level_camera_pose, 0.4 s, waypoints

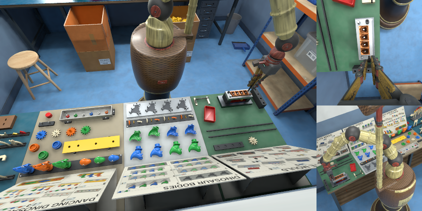R 566 673 611, 0 100 -1, -13 1 99, 12. Base. Camera 800, 2 83 56, 100 -2 0
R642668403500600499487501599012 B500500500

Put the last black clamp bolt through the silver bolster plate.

R642676403499600499487501599000
